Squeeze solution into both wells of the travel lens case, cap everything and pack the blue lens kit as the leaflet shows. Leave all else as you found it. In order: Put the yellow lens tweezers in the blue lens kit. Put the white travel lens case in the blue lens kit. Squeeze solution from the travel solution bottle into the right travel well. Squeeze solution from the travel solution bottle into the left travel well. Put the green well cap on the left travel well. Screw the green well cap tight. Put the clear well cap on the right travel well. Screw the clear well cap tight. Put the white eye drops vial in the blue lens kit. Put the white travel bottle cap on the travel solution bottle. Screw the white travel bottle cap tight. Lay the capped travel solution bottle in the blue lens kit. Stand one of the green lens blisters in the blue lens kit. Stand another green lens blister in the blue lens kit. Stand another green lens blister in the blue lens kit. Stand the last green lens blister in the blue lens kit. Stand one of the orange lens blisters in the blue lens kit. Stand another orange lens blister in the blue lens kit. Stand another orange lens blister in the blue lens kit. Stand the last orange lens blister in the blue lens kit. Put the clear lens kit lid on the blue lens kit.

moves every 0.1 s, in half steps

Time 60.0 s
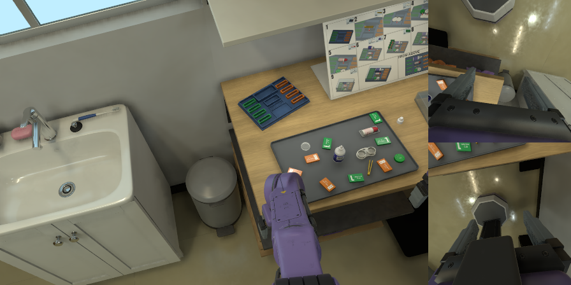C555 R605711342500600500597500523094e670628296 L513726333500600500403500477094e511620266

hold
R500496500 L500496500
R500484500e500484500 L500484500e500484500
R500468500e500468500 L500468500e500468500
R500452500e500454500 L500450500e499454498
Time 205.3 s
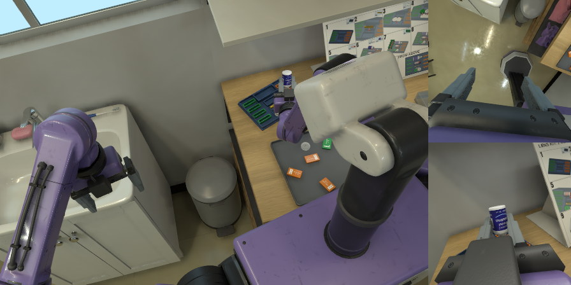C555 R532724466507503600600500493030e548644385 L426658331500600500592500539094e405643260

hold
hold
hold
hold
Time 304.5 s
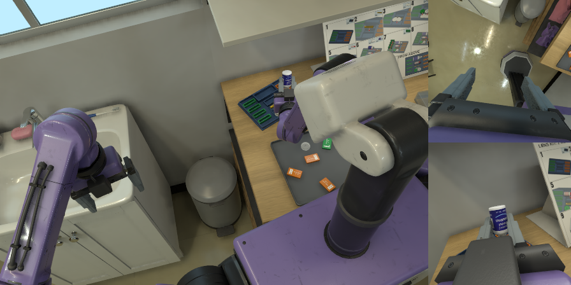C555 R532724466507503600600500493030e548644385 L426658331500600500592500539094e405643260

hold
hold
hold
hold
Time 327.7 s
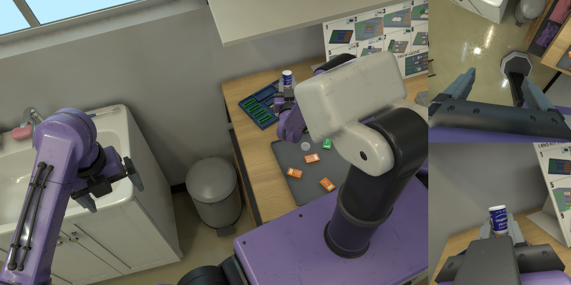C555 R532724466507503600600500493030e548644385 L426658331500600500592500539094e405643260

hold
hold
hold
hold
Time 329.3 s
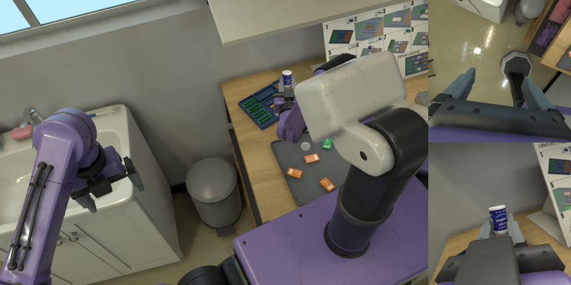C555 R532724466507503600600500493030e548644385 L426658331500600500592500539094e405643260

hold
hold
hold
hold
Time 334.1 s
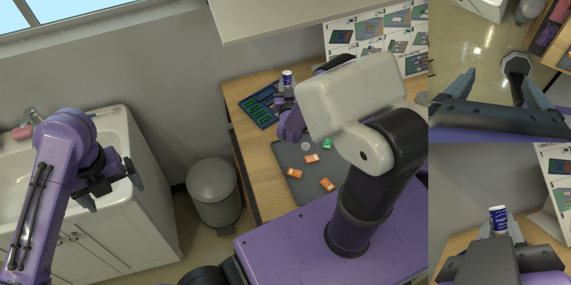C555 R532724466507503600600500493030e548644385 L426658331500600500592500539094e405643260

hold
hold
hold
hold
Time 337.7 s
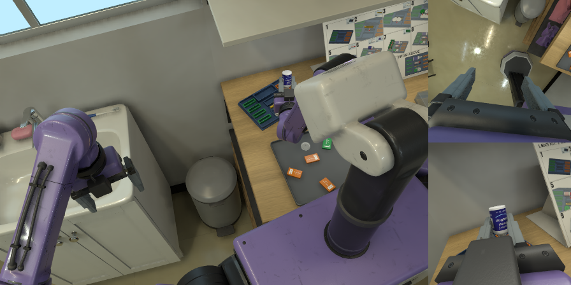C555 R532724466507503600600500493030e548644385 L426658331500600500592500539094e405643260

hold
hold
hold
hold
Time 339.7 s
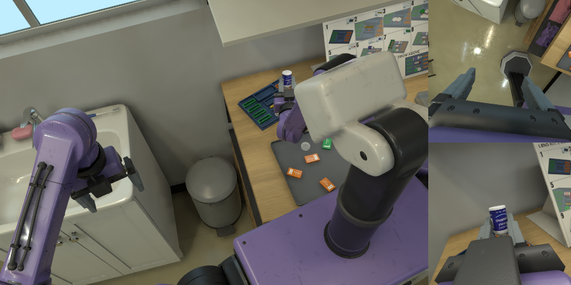C555 R532724466507503600600500493030e548644385 L426658331500600500592500539094e405643260

hold
hold
hold
hold
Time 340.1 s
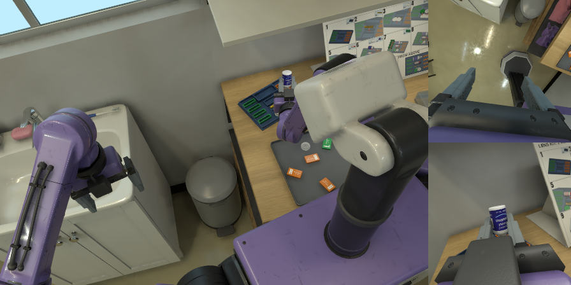C555 R532724466507503600600500493030e548644385 L426658331500600500592500539094e405643260

hold
hold
hold
hold
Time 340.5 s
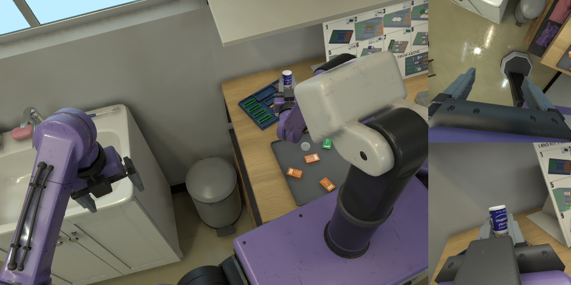C555 R532724466507503600600500493030e548644385 L426658331500600500592500539094e405643260

hold
hold
hold
hold
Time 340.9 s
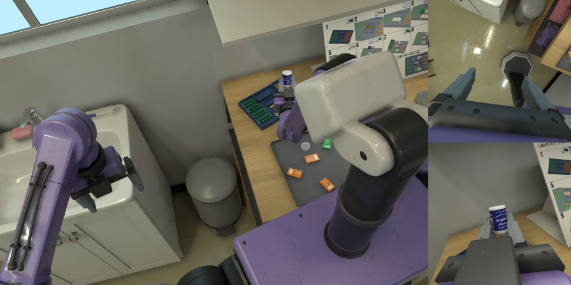C555 R532724466507503600600500493030e548644385 L426658331500600500592500539094e405643260

hold
hold
hold
hold
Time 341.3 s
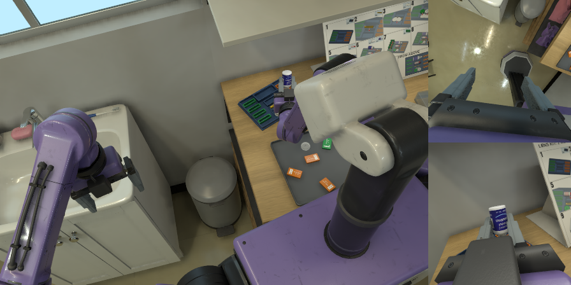C555 R532724466507503600600500493030e548644385 L426658331500600500592500539094e405643260

hold
hold
hold
hold
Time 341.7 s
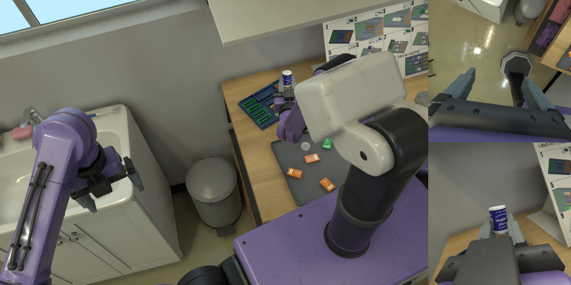C555 R532724466507503600600500493030e548644385 L426658331500600500592500539094e405643260

hold
hold
hold
hold
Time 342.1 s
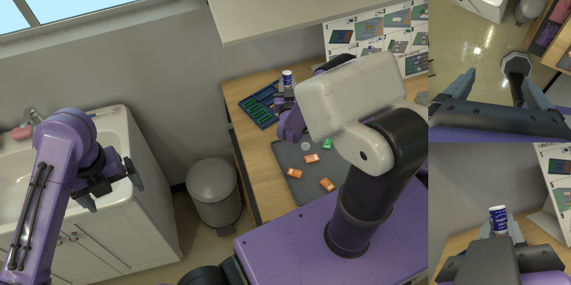C555 R532724466507503600600500493030e548644385 L426658331500600500592500539094e405643260

hold
hold
hold
hold
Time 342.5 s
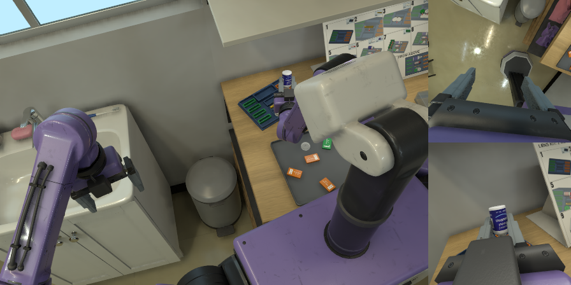C555 R532724466507503600600500493030e548644385 L426658331500600500592500539094e405643260

hold
hold
hold
hold
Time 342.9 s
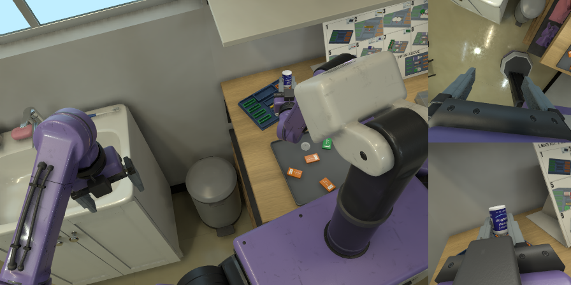C555 R532724466507503600600500493030e548644385 L426658331500600500592500539094e405643260

hold
hold
hold
hold
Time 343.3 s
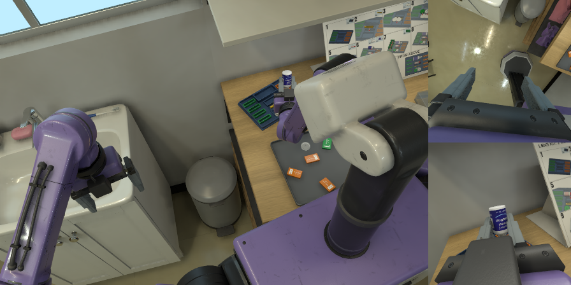C555 R532724466507503600600500493030e548644385 L426658331500600500592500539094e405643260

hold
hold
hold
hold
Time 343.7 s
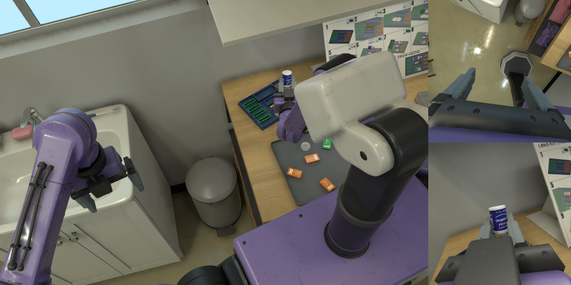C555 R532724466507503600600500493030e548644385 L426658331500600500592500539094e405643260

hold
hold
hold
hold
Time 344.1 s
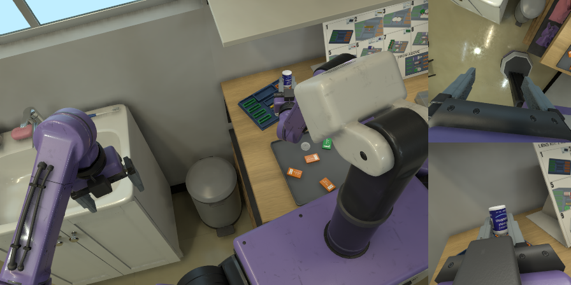C555 R532724466507503600600500493030e548644385 L426658331500600500592500539094e405643260

hold
hold
hold
hold
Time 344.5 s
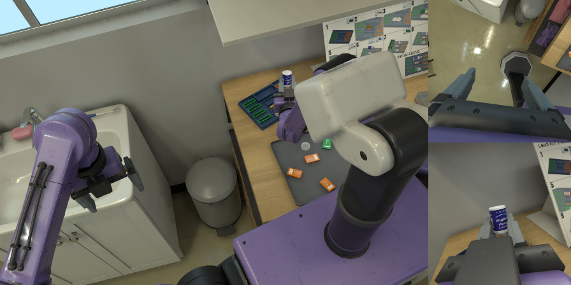C555 R532724466507503600600500493030e548644385 L426658331500600500592500539094e405643260

hold
hold
hold
hold
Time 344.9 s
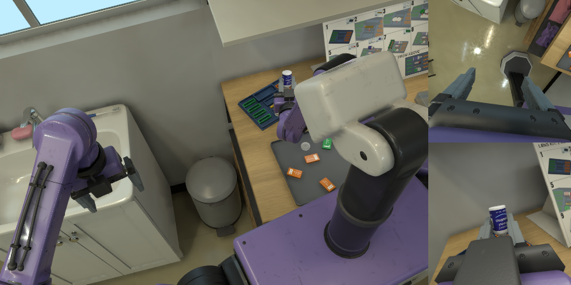C555 R532724466507503600600500493030e548644385 L426658331500600500592500539094e405643260

hold
hold
hold
hold
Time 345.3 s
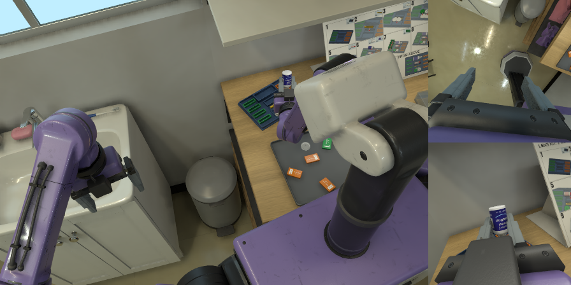C555 R532724466507503600600500493030e548644385 L426658331500600500592500539094e405643260

hold
hold
hold
hold
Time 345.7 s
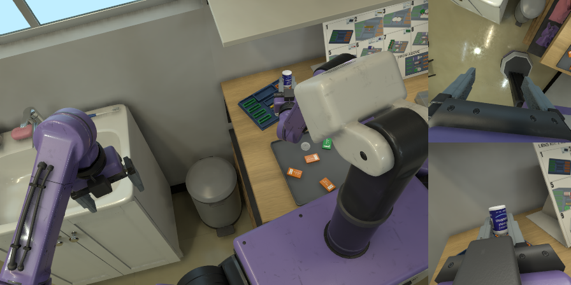C555 R532724466507503600600500493030e548644385 L426658331500600500592500539094e405643260

hold
hold
hold
hold
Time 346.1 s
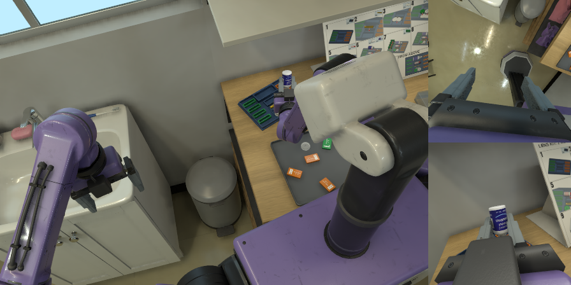C555 R532724466507503600600500493030e548644385 L426658331500600500592500539094e405643260

hold
hold
hold
hold
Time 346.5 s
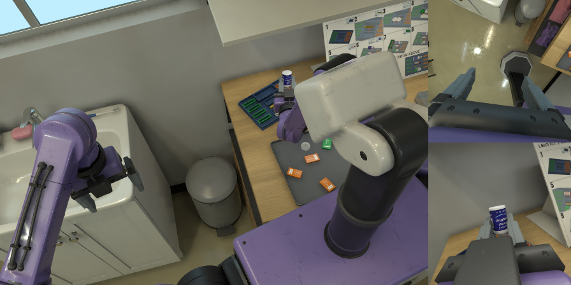C555 R532724466507503600600500493030e548644385 L426658331500600500592500539094e405643260

hold
hold
hold
hold
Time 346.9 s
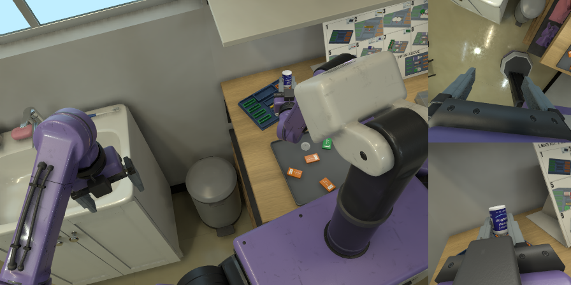C555 R532724466507503600600500493030e548644385 L426658331500600500592500539094e405643260

hold
hold
hold
hold
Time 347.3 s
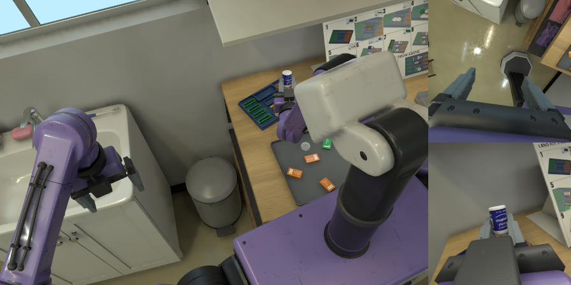C555 R532724466507503600600500493030e548644385 L426658331500600500592500539094e405643260

hold
hold
hold
hold
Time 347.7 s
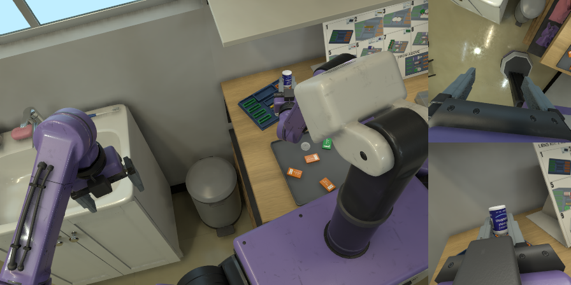C555 R532724466507503600600500493030e548644385 L426658331500600500592500539094e405643260

hold
hold
hold
hold
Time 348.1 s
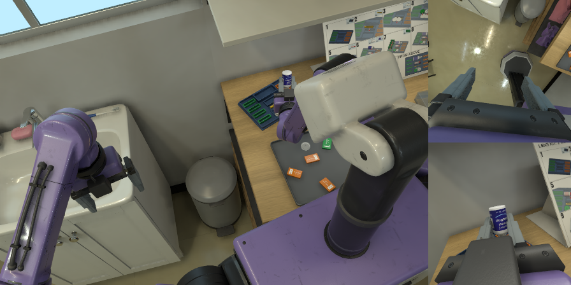C555 R532724466507503600600500493030e548644385 L426658331500600500592500539094e405643260

hold
hold
hold
hold
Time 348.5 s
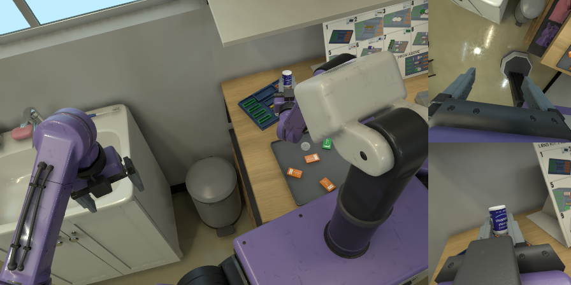C555 R532724466507503600600500493030e548644385 L426658331500600500592500539094e405643260

hold
hold
hold
hold
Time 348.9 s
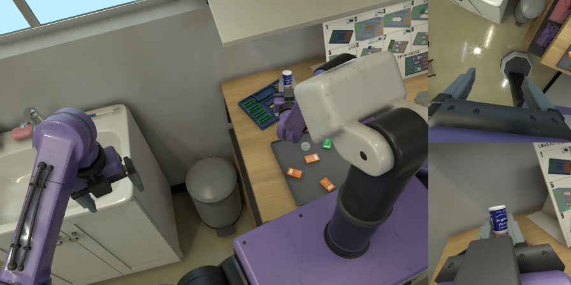C555 R532724466507503600600500493030e548644385 L426658331500600500592500539094e405643260

hold
hold
hold
hold
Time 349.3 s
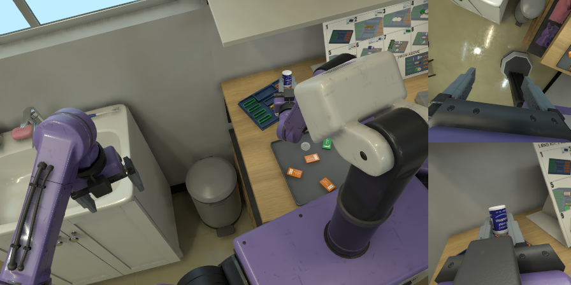C555 R532724466507503600600500493030e548644385 L426658331500600500592500539094e405643260

hold
hold
hold
hold
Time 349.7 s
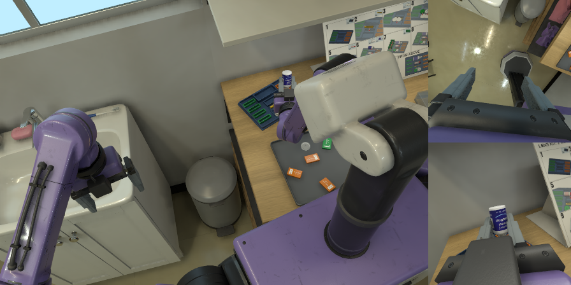C555 R532724466507503600600500493030e548644385 L426658331500600500592500539094e405643260

hold
hold
hold
hold
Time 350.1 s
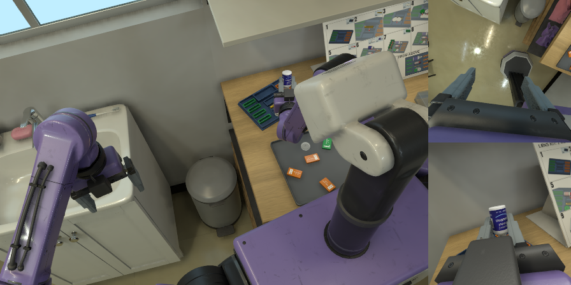C555 R532724466507503600600500493030e548644385 L426658331500600500592500539094e405643260

hold
hold
hold
hold
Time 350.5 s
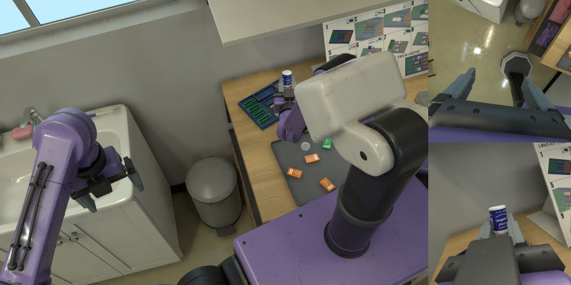C555 R532724466507503600600500493030e548644385 L426658331500600500592500539094e405643260

hold
hold
hold
hold
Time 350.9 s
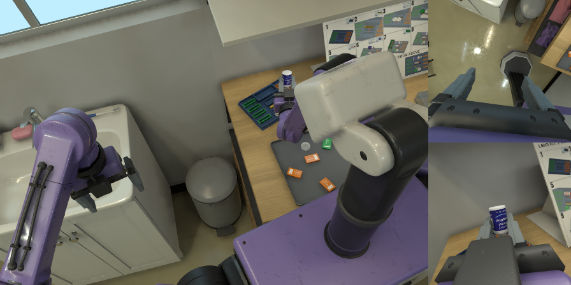C555 R532724466507503600600500493030e548644385 L426658331500600500592500539094e405643260

hold
hold
hold
hold
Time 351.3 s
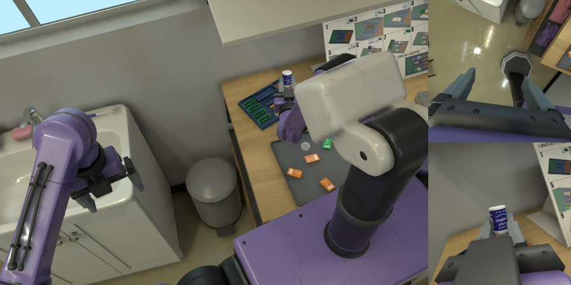C555 R532724466507503600600500493030e548644385 L426658331500600500592500539094e405643260

hold
hold
hold
hold
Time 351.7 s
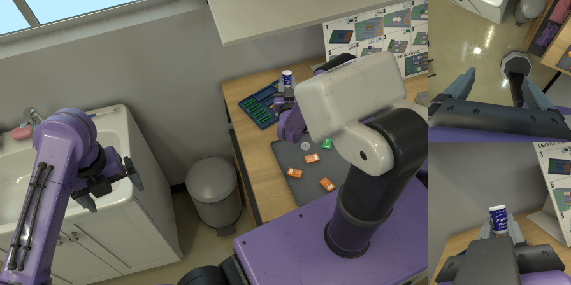C555 R532724466507503600600500493030e548644385 L426658331500600500592500539094e405643260

hold
hold
hold
hold
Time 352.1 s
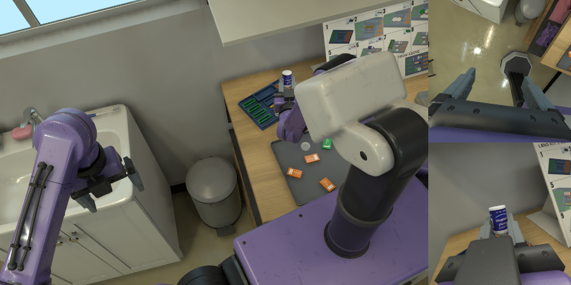C555 R532724466507503600600500493030e548644385 L426658331500600500592500539094e405643260

hold
hold
hold
hold
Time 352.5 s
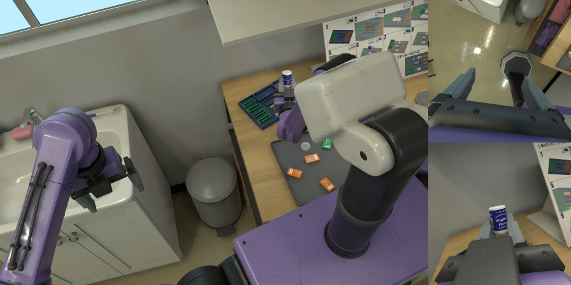C555 R532724466507503600600500493030e548644385 L426658331500600500592500539094e405643260

hold
hold
hold
hold
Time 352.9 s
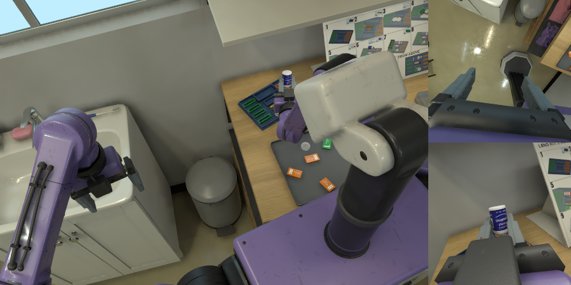C555 R532724466507503600600500493030e548644385 L426658331500600500592500539094e405643260

hold
hold
hold
hold
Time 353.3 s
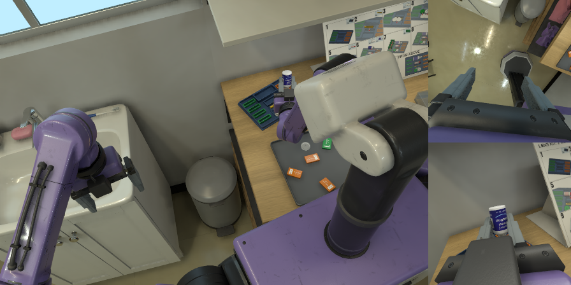C555 R532724466507503600600500493030e548644385 L426658331500600500592500539094e405643260

hold
hold
hold
hold
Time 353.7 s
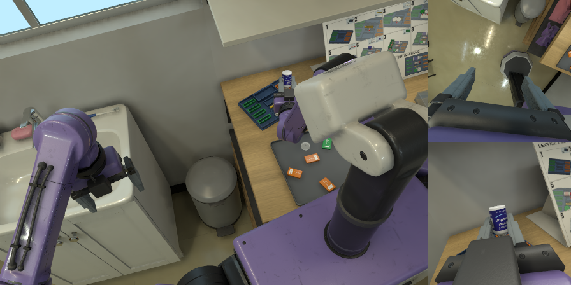C555 R532724466507503600600500493030e548644385 L426658331500600500592500539094e405643260

hold
hold
hold
hold
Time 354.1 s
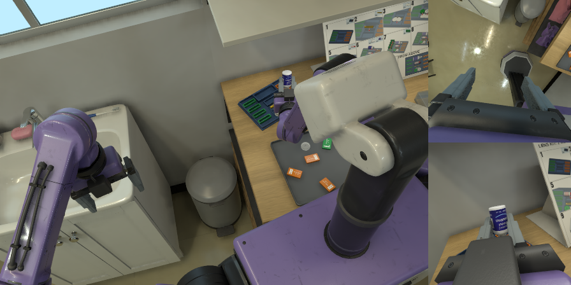C555 R532724466507503600600500493030e548644385 L426658331500600500592500539094e405643260

hold
hold
hold
hold
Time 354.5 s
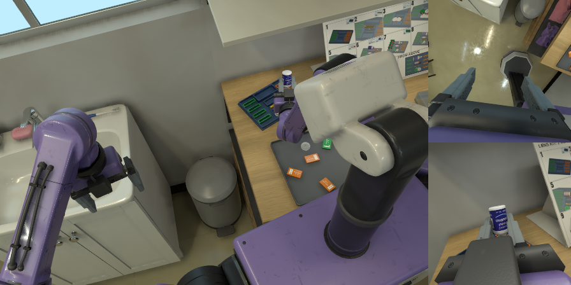C555 R532724466507503600600500493030e548644385 L426658331500600500592500539094e405643260

hold
hold
hold
hold
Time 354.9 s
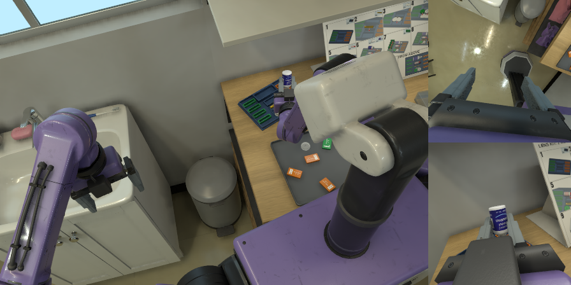C555 R532724466507503600600500493030e548644385 L426658331500600500592500539094e405643260

hold
hold
hold
hold
